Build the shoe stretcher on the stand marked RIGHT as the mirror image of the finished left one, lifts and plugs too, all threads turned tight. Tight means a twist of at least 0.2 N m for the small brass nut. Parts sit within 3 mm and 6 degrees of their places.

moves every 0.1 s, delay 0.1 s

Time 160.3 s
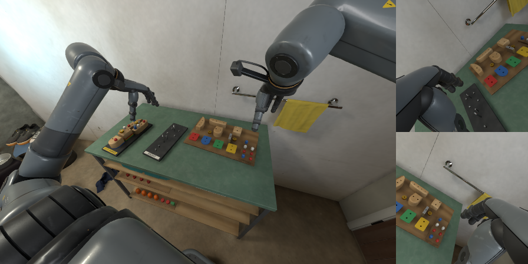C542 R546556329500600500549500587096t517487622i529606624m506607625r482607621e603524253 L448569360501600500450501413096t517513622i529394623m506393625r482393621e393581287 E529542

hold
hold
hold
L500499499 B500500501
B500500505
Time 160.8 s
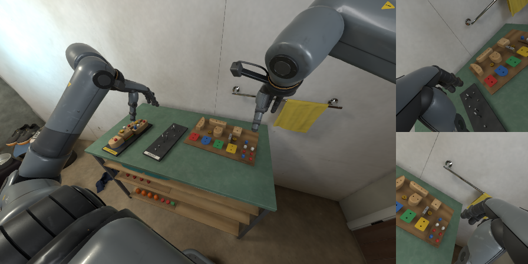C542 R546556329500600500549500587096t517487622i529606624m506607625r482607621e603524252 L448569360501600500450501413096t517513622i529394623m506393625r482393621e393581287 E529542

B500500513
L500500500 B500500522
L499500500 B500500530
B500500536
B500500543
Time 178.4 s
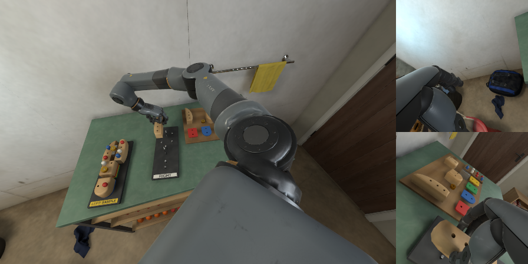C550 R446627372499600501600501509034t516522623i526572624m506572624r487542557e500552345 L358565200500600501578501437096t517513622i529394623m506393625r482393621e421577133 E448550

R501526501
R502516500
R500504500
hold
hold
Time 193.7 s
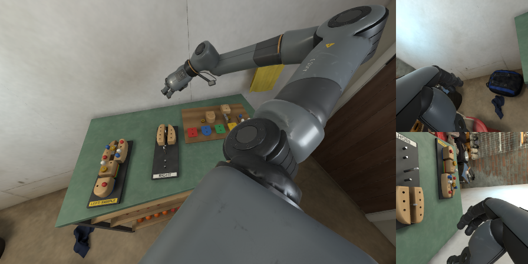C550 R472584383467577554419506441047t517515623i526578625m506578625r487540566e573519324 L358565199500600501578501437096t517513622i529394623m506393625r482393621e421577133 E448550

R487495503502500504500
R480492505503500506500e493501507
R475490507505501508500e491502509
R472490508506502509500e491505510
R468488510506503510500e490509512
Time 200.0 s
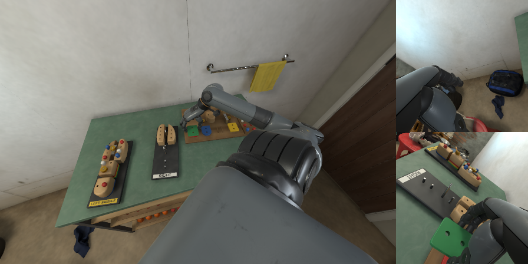C550 R486625359500600499401500489051t517513623i527580625m506581624r487542556e581583313 L358565199500600501578501437096t517513622i529394623m506393625r482393621e421577133 E448550

R442499470500501501500
R444501471
R452503475500501501500
R464504481
R478505488
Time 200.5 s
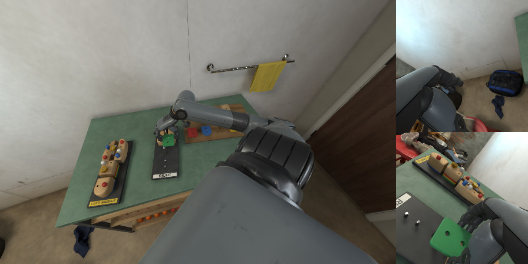C550 R459626346500600499400500491051t517513623i527580625m506581624r487542556e567587323 L358565199500600501578501437096t517513622i529394623m506393625r482393621e421577133 E448550

R491503495
hold
hold
hold
hold
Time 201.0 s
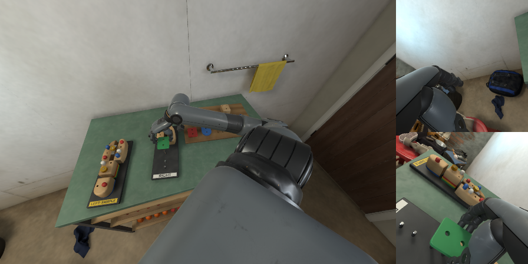C550 R457627344499600499400499491051t517513623i527580625m506581624r487542556e566589323 L358565199500600501578501437096t517513622i529394623m506393625r482393621e421577133 E448550

hold
R499502501
R499504502500501499500
R499505502
R499505501499501500500
R500505500
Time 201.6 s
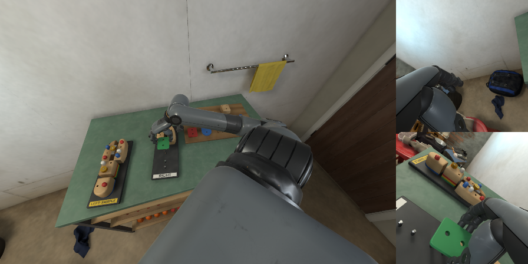C550 R456629345500600498400500492051t517513623i527580625m506581624r487542556e565589323 L358565199500600501578501437096t517513622i529394623m506393625r482393621e421577133 E448550

R500504500500500500500
R500504500
R500505500
R500505500
R500505500
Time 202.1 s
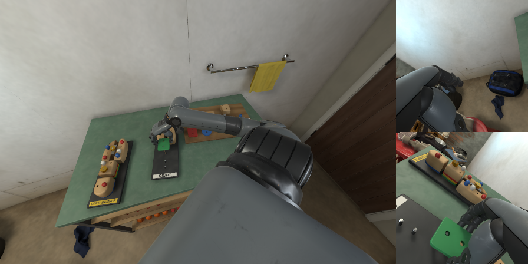C550 R456631345500600498400500492051t517513623i527580625m506581624r487542556e565590323 L358565199500600501578501437096t517513622i529394623m506393625r482393621e421577133 E448550

R500505500
R501505500
R501505500
R500505500
hold
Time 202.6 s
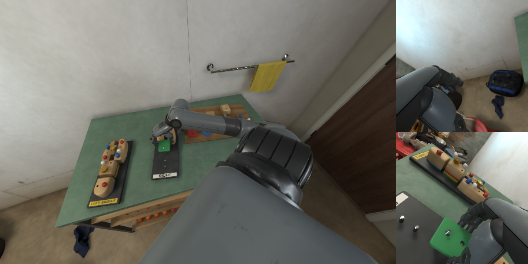C550 R456634345500600498400500492051t517513623i527580625m506581624r487542556e565591322 L358565199500600501578501437096t517513622i529394623m506393625r482393621e421577133 E448550

hold
hold
R500508500
R500516500
R500521500
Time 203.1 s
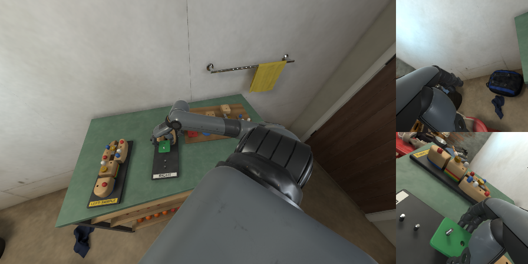C550 R456638345500600498400500492051t517513623i527580625m506581624r487542556e564592321 L358565199500600501578501437096t517513622i529394623m506393625r482393621e421577133 E448550

R501520500
R501516500
R501512500
hold
R500502500
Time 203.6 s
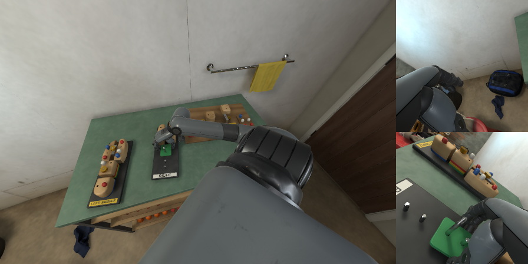C550 R456645345500600498400500492051t517513623i527580625m506581624r487542556e564594320 L358565199500600501578501437096t517513622i529394623m506393625r482393621e421577133 E448550

R500500500
hold
Rt501511499i500495499m500495499r500501500
Rt500504500i500498500m500498500r500501500
Rt500499500i500501500m500501500r500499500
Rt500499500i500501500m500501500r500499500
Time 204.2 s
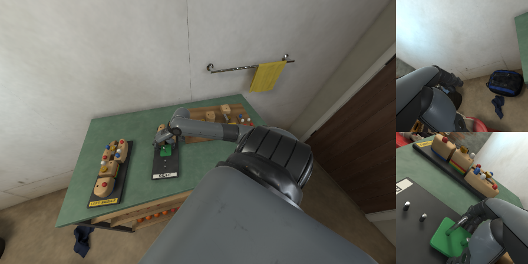C550 R456645345500600498400500492053t517512623i527581625m506582624r486543556e564594320 L358565199500600501578501437096t517513622i529394623m506393625r482393621e421577133 E448550

Rt500498500i500502500m500502500
Rt500498500i500502500m500502500
Rt500495500i500504500m500505500r500500502
Rt500496500m500504500r500499505
Rt500498500m500502500r500499507
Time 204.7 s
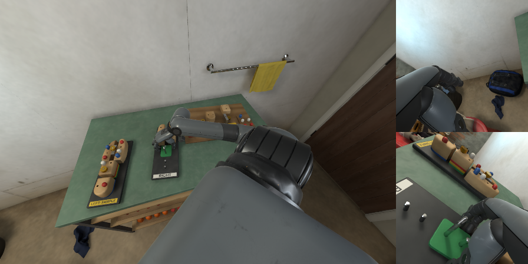C550 R456645345500600498400500492062t517507624i527585625m506586624r487541558e564594320 L358565199500600501578501437096t517513622i529394623m506393625r482393621e421577133 E448550

Rr500498506
R500498500r500499505
R500487500
R501474500
R507462503r500500501
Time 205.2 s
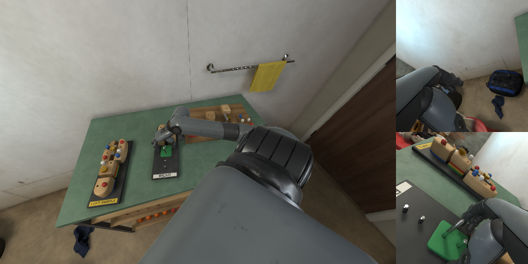C550 R456640345500600498400500492063t516507623i527586625m506587624r487540566e565592321 L358565199500600501578501437096t517513622i529394623m506393625r482393621e421577133 E448550

R518458507
R536467514e526481494
R552483521500499500500e534483483
R560493524e535485477
R561496525500498500500e530488476
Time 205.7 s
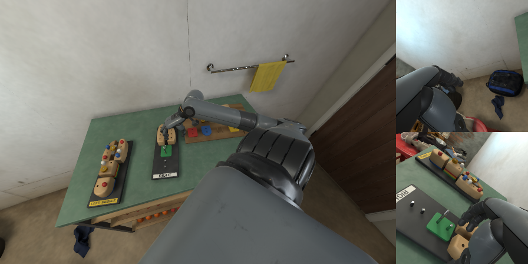C550 R477626353499600499400499491063t516507623i527586625m506587624r487540566e579583315 L358565199500600501578501437096t517513622i529394623m506393625r482393621e421577133 E448550

R561498525e524492475
R561500525
R562501525500499499500
R563502526500498499500
R563504526
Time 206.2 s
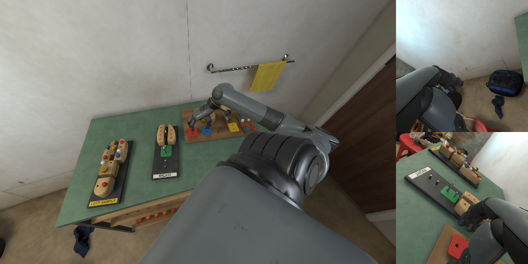C550 R510625366499600500401499488063t516507623i527586625m506587624r487540566e589580303 L358565199500600501578501437096t517513622i529394623m506393625r482393621e421577133 E448550

R562505525499499499500
R562507525500499499500
R562508525500499499500
R559511524500499500500
R553514522500499500500
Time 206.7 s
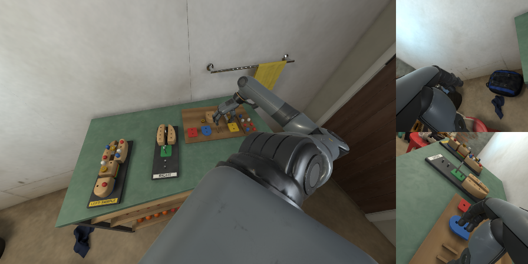C550 R542629379499600500401499486063t516507623i527586625m506587624r487540566e590579301 L358565199500600501578501437096t517513622i529394623m506393625r482393621e421577133 E448550

R541517516
R526517510
R511511505
R503504501
hold
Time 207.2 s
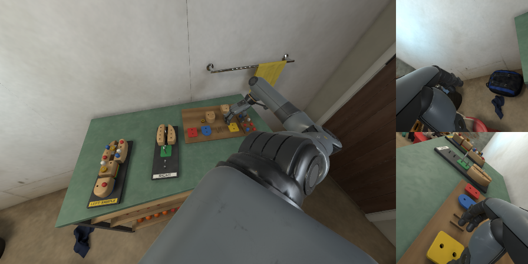C550 R554635383499600500401499486063t516507623i527586625m506587624r487540566e589579304 L358565199500600501578501437096t517513622i529394623m506393625r482393621e421577133 E448550

hold
R501508501500499499500
R501517501
R501521501e497503502
R500520500
